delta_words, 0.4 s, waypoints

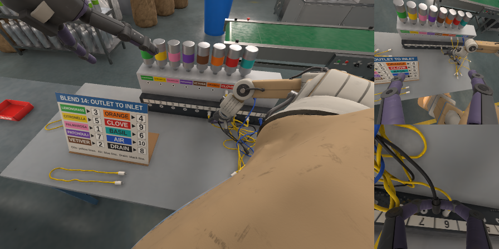R 162 622 494, -2 93 37, -100 0 -4, 8, tips 0 -13 129, 0 12 129. L -134 150 288, 33 82 48, 94 -25 -22, 126, tips 0 75 146, 0 -74 147. Base. Head -45 52. Camera 705, 0 79 61, 100 0 0

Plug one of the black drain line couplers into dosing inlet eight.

R right 40 down 10 away 20 tipaway 2 cw 13 tipright 1 close 8t500517489i500473482 L right 0 tipaway 0 B500500500
